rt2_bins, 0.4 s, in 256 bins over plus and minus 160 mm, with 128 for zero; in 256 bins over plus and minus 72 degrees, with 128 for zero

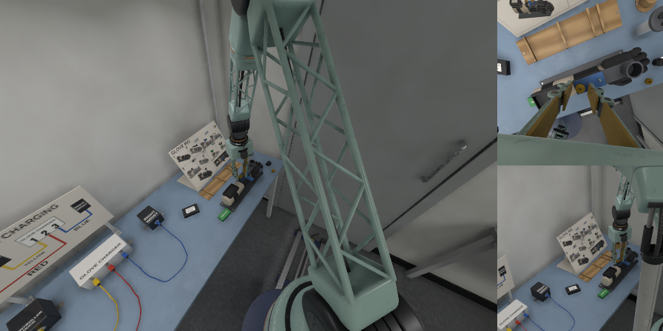R 717 70 147, 0 0 -100, 27 -96 0, 42. Base. Head -14 44. Camera 61 190 857, 70 -18 -69, -25 -97 0

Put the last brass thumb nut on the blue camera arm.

0 139 99 160 128 128 159 193 128 128 128 128 128
